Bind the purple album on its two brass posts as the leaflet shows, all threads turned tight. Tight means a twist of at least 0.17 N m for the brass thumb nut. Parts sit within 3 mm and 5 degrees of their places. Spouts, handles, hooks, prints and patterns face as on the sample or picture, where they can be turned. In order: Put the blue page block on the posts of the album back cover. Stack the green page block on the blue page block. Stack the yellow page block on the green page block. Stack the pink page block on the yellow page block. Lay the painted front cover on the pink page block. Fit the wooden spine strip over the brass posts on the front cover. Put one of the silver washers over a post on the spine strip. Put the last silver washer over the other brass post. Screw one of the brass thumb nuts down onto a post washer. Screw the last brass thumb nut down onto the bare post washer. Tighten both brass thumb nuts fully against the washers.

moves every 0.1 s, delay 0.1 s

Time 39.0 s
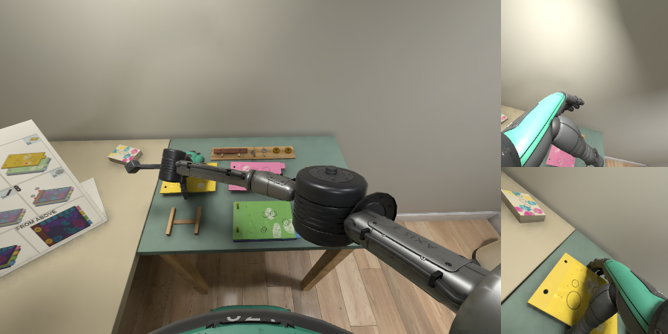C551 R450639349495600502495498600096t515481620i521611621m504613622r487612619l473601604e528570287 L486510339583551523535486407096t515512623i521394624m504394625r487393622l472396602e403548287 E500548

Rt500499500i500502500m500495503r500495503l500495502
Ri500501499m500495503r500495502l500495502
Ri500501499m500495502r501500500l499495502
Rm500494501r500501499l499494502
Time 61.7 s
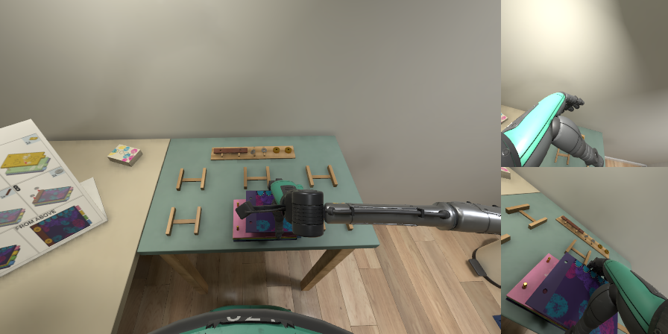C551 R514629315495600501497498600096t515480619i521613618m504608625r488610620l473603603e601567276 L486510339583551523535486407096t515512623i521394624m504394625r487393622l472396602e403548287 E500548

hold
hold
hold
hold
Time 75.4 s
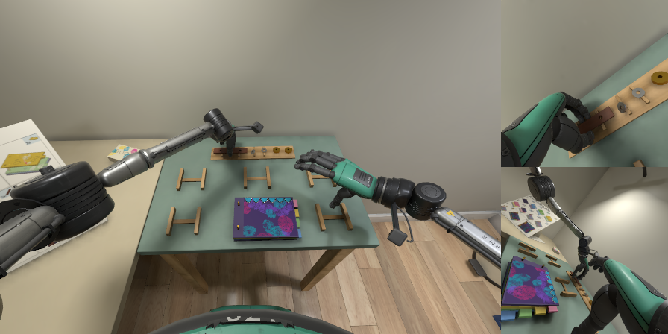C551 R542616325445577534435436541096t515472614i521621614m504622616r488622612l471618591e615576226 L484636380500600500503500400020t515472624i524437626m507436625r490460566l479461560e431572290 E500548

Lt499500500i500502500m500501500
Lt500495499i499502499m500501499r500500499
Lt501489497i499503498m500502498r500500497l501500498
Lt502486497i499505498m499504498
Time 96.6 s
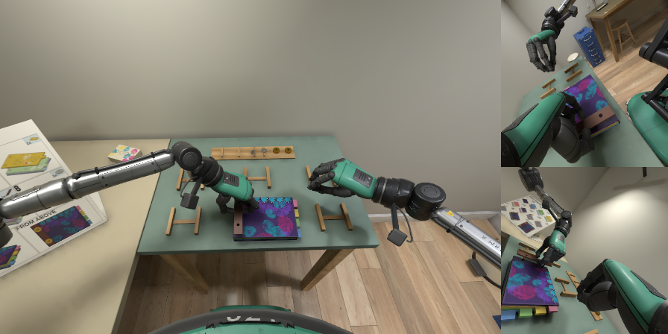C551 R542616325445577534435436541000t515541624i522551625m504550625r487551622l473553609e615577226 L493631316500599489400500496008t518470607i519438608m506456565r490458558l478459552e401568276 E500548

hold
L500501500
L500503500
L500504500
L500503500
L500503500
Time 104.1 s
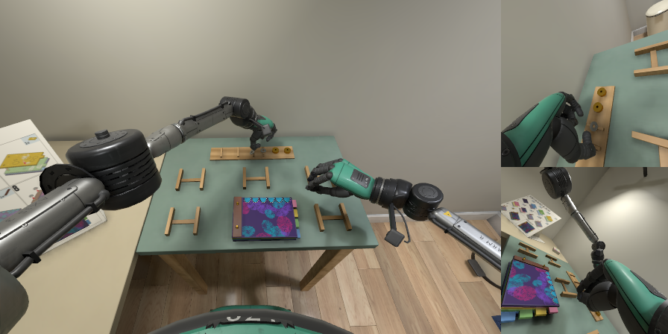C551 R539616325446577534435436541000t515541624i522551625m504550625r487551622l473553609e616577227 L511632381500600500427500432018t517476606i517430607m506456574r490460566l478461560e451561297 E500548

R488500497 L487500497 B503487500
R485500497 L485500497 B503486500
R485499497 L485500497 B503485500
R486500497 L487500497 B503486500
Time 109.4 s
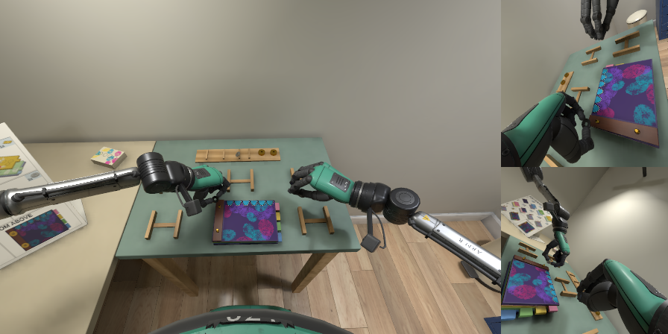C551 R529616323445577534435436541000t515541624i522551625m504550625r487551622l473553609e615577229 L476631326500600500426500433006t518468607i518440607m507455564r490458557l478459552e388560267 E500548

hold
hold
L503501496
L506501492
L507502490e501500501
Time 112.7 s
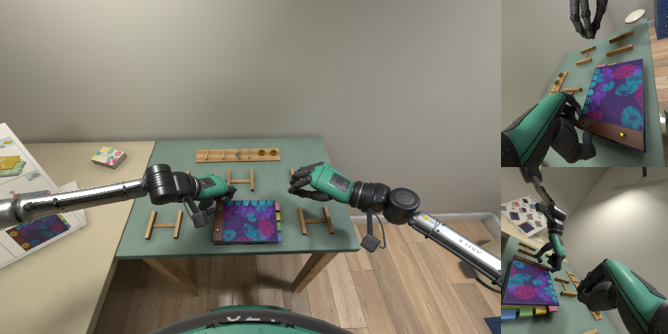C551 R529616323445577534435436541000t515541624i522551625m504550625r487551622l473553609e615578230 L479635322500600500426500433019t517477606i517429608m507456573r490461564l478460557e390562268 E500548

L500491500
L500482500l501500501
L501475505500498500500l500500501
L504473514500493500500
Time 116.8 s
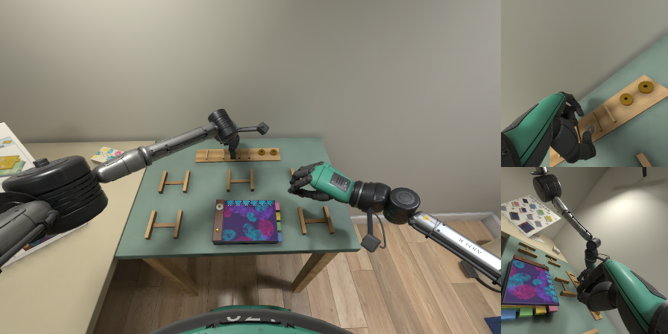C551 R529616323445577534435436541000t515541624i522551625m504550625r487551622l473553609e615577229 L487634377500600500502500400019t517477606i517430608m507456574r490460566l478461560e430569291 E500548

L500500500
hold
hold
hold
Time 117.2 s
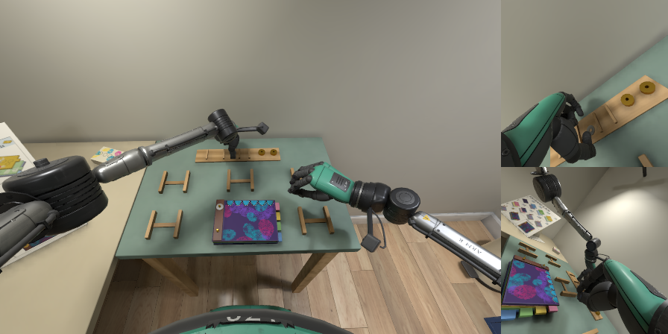C551 R529616323445577534435436541000t515541624i522551625m504550625r487551622l473553609e615577229 L487634377500600500503500400019t517477606i517430608m507456574r490460566l478461560e430569291 E500548

L497506498
L494512497
L494516498499500500500
L497515499
L500513499
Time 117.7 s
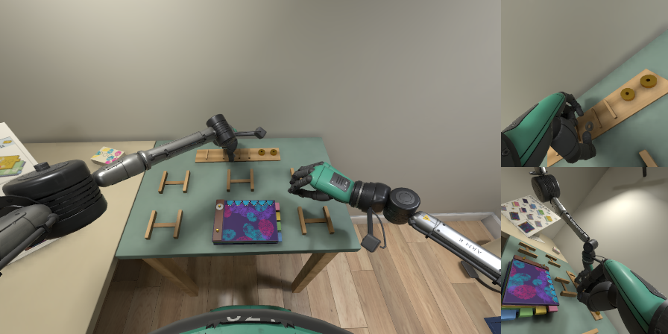C551 R529616323445577534435436541000t515541624i522551625m504550625r487551622l473553609e615577230 L485640377500600500503500400019t517477606i517430608m507456574r490460566l478461560e430571290 E500548

L500509499
L500504500
hold
hold
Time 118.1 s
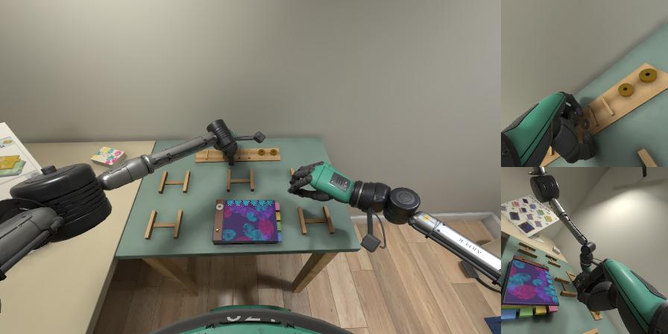C551 R529616323445577534435436540000t515541624i522551625m504550625r487551622l473553609e615577230 L485642377500600500503500400018t517477606i517430607m507456574r490460566l478461560e431572290 E500548

hold
Lt501495500i500504501
L499502500
Li500504501
Li500504501
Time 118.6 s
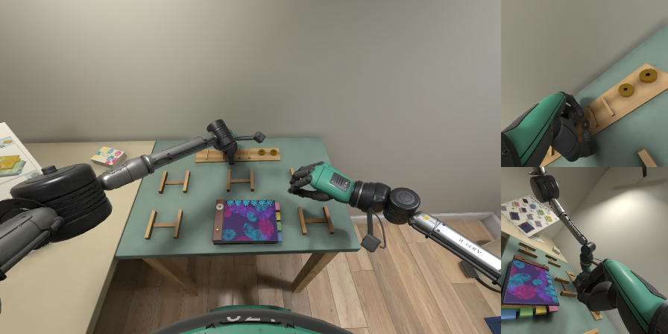C551 R529616323445577534435436541000t515541624i522551625m504550625r487551622l473553609e615577230 L485642377500600500503500400012t517473606i517434607m507456574r490460566l478461560e431572290 E500548

L499502499t500498500i500504501e499497501
Li500504501
Lt500497500i501504500
Lt500497500i500505500
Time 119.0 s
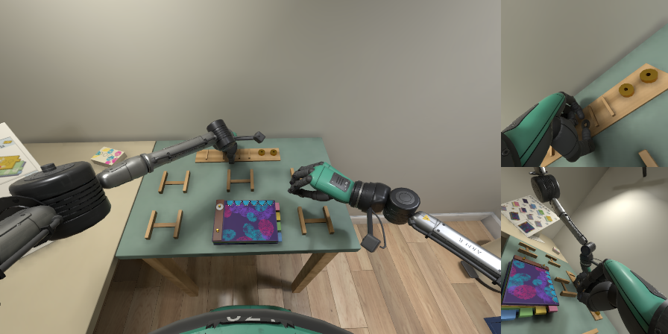C551 R529616323445577534435436541000t515541624i522551625m504550625r487551622l473553609e615577230 L485642377500600500502500400008t517470606i518438607m507456574r490460566l478461560e431571290 E500548

Lt500497500
Lt500499500i500499501
L499502499t500499499i500501499l500500499
L499500499t501498498i501503498m500500497r500500497l501500497
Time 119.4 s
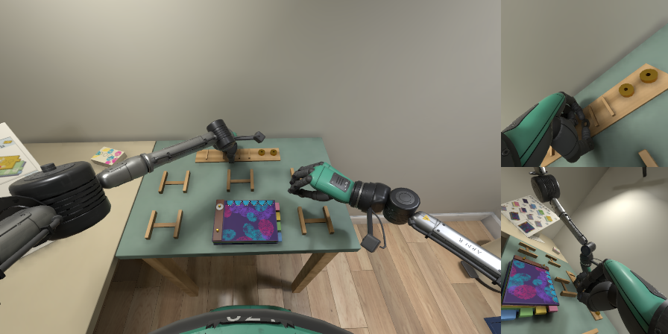C551 R529616323445577534435436541000t515541624i522551625m504550625r487551622l473553609e615577230 L485642377500600500502500400006t517469606i518439607m507456574r490460566l478461560e431571290 E500548

L499495499
L500487500t501497499i501504499m500500497
L500478500t500497499m500500497r500500497l501500497
L500471496500502500500i500504499m500500497
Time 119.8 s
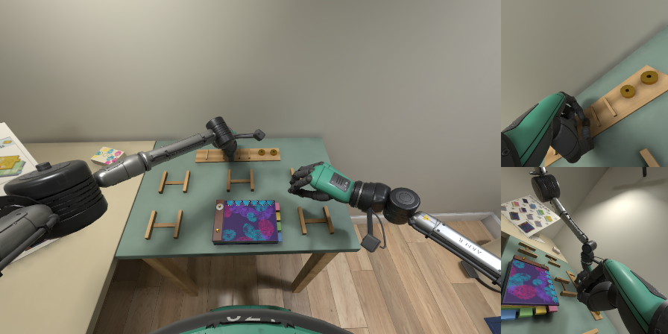C551 R529616323445577534435436541000t515541624i522551625m504550625r487551622l473553609e615577229 L485637376500600500503500400005t518468606i519440607m507456570r491460562l479461557e429570290 E500548

L498469490500504500500i500504499m500500497r500500497
L496478474500509500500m500500497r499499497l500499498
L495489459500514500500e459496485
L493497450499518500500i501505498m500499497
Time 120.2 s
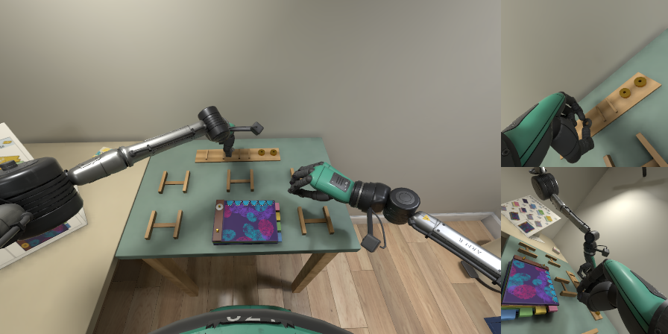C551 R529616323445577534435436541000t515541624i522551625m504550625r487551622l473553609e615577229 L484628367500600501491501400005t518468606i518440608m507456566r490459559l479460554e416568287 E500548

L493499449499519500500r500499499l500499499
L494501448499519500500
L494502447499519499500
L494501447499520499500e467490476
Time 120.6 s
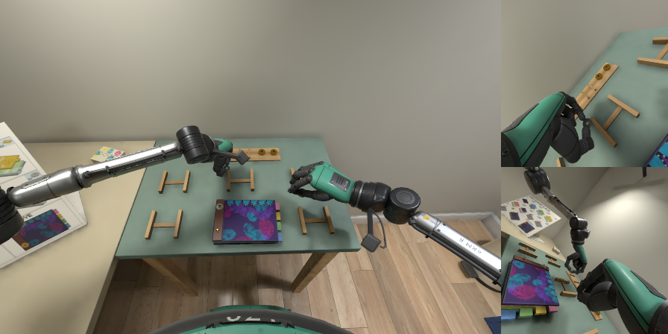C551 R529616323445577534435436540000t515541624i522551625m504550625r487551622l473553609e615577229 L481628346500600501465501406005t518468607i518440608m507455564r490459558l479459553e401566277 E500548

L493501448499520500500e470488476
L493501448499519500500e473487476
L493502448499519500500
L494502448499519500500
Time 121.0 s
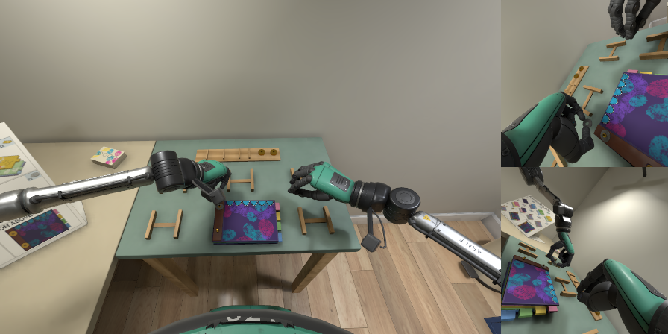C551 R529616323445577534435436541000t515541624i522551625m504550625r487551622l473553609e615577230 L478628325500600501441501419005t518468607i518440608m507455564r490459558l479459553e389561267 E500548

L494502451499518500500
L495505463499514500500
L497508477499509500500
L499507489t499497499i501504498r500499499
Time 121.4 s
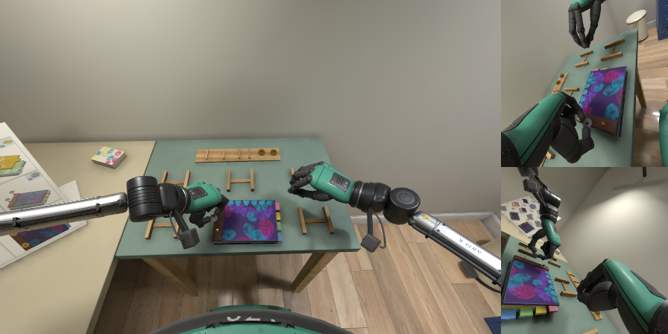C551 R529616323445577534435436540000t515541624i522551625m504550625r487551622l473553609e615577230 L476630310500600501426500432005t518468607i518440608m507455564r490459558l479459553e383558260 E500548

Lt499498499i501503498m500500501r500499500
Lm500501502r500500501l500500501
Lm500501503r500500502
Ll500501502
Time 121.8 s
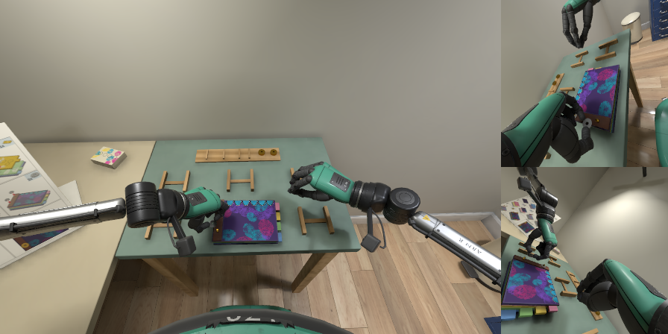C551 R529616323445577534435436541000t515541624i522551625m504550625r487551622l473553609e615577230 L476631308500600500426500433005t517468607i519440608m507456567r490458559l478459554e383558260 E500548

hold
hold
L503501497498500499500
L505501493497500497500
L507501492496500497500
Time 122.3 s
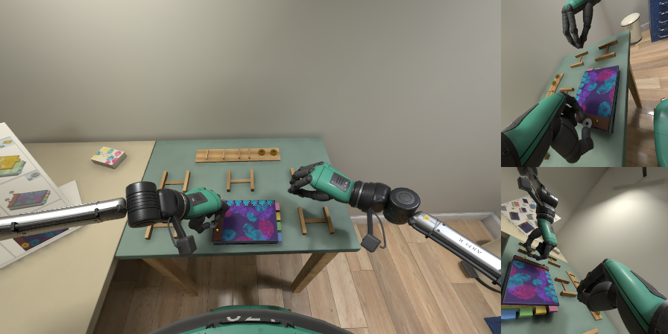C551 R529616323445577534435436541000t515541624i522551625m504550625r487551622l473553609e615577229 L478631307502600497426500433005t517468607i519440608m507456567r490458560l478460555e383559260 E500548

L506501492497500498500
L504501495498500499500
hold
L500501500
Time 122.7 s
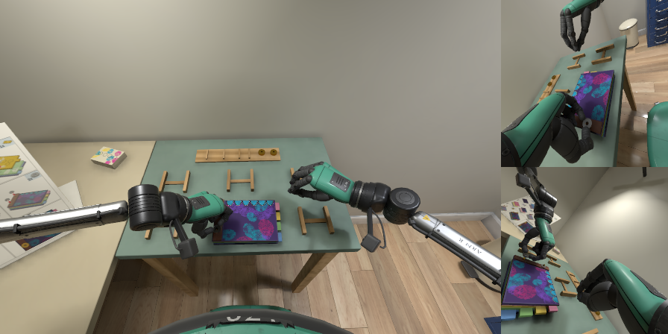C551 R529616323445577534435436541000t515541624i522551625m504550625r487551622l473553609e615577230 L479631305503600495426499433005t517468607i519440608m507456567r490458560l478460555e384559260 E500548

L500503501
L500504501
L500504501
L500504501
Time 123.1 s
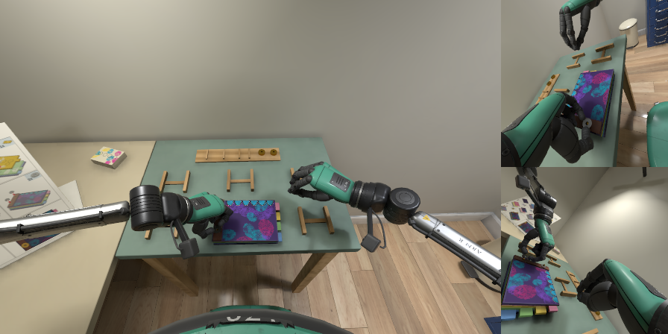C551 R529616323445577534435436541000t515541624i522551625m504550625r487551622l473553609e615577230 L479633305503600495426499433005t517468607i519440608m507456567r490458560l478460555e384560260 E500548

L500504500
L500504500
L500504499
hold
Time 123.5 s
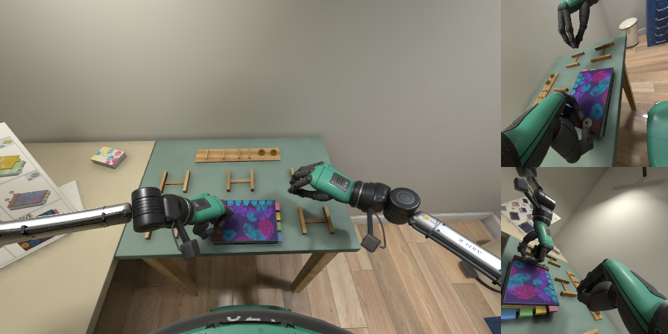C551 R529616323445577534435436541000t515541624i522551625m504550625r487551622l473553609e615577230 L479634305503600495426499433005t517468607i519440608m507456567r490458560l478460555e384561260 E500548

L500501500
hold
hold
Lt501499499i500502499r500500501
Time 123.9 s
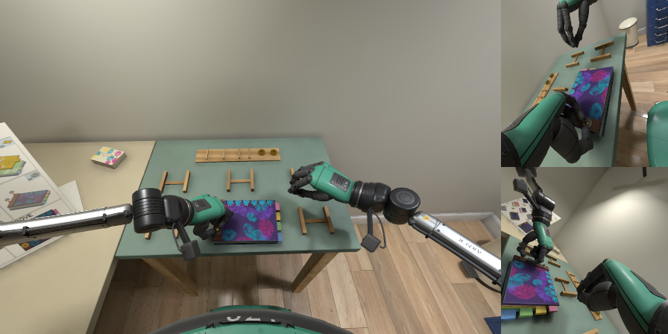C551 R529616323445577534435436541000t515541624i522551625m504550625r487551622l473553609e615577230 L479635305503600495426499433005t517468607i519440608m507456567r490458560l478460555e384561260 E500548

L500498500t500499500i500501500r500500501
Lt500501500i500499500r500500499
L500496500t500502500i500498500r500500499
L500491500t500503500i500497500
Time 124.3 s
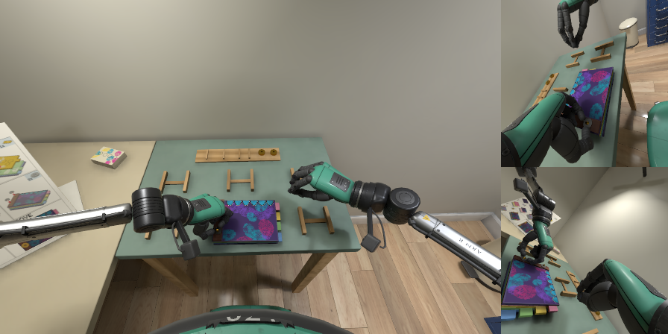C551 R529616323445577534435436541000t515541624i522551625m504550625r487551622l473553609e615577230 L479634305503600495426499433007t517469607i519439608m507456567r490458559l478460555e384561260 E500548

L500485500t500507501i499493500m500500503r500500502l500500502
L500483500t499508501i498491500m500500505r500501504
L500484500m500500505r500501505
L500490500t499503499m500500504r500502503l500500502
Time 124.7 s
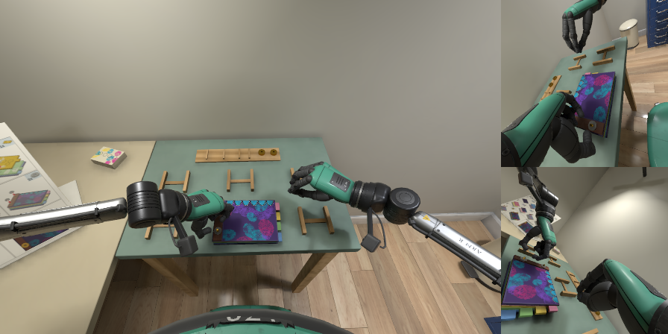C551 R529616323445577534435436541000t515541624i522551625m504550625r487551622l473553609e615577230 L479628305503600495426499433018t517477608i517430608m507457572r490459563l478460557e383558260 E500548

L500496500r500500502
Lt500500499r500500502
Ll501501502
hold
Lt501502504i500496506m499500505
Lt501510513i501485515m499498521
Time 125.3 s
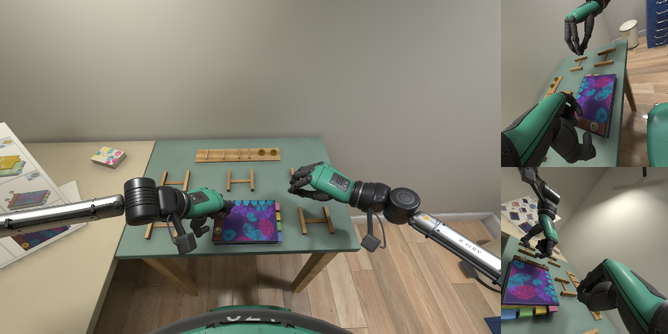C551 R529616323445577534435436541000t515541624i522551625m504550625r487551622l473553609e615577230 L479627305503600495426499433020t517478607i517428609m506457575r490460566l479461560e383558260 E500548

Lt502523517i504473516m498478542
Lt498530512i504474510m500445545
Lt499524504i506482502m500446529
Lt498512499m502458509
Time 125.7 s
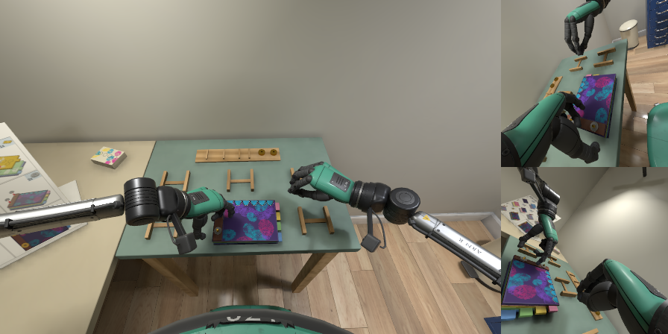C551 R529616323445577534435436541000t515541624i522551625m504550625r487551622l473553609e615577230 L479627305503600495426499433077t517504624i520400625m505423623r490460566l479461560e383558260 E500548

Lt499505499i503496499m501481500
hold
hold
hold
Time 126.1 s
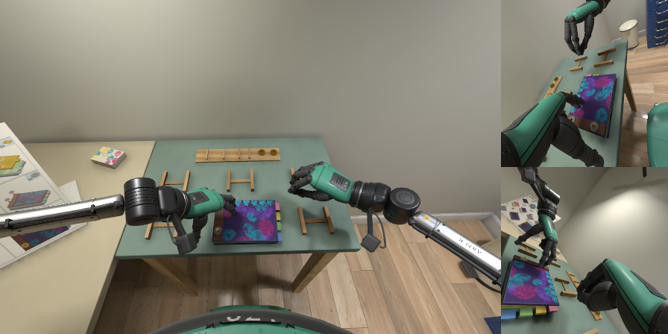C551 R529616323445577534435436541000t515541624i522551625m504550625r487551622l473553609e615577230 L479627305503600495426499433096t515512623i524394624m506394625r490460566l479461560e383558260 E500548

hold
L502492504500499500500t500497501i500508501m500504500
L504485510500498500500t500491501i500514501m500510500
L511487524501495500500t500489501i500515501m500512500e510501518
L517496537501492501500t500489500i500512500m500512500e520507528
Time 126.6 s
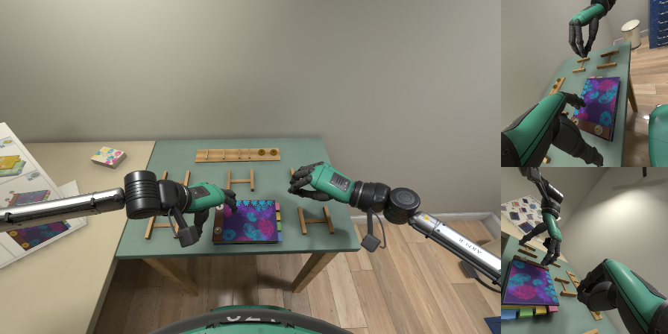C551 R529616323445577534435436540000t515541624i522551625m504550625r487551622l473553609e615577230 L482623312504600495429499430081t515502624i524409625m506404625r490460566l479461560e385558263 E500548

L520502546501490501500t500489500i500512500m500512500
L521503548501490501500t500488500i500512500m500512500
L521504547501490501500t500486500i500512500m500512500
L521503547501490501500t500488500i500505500m500512500
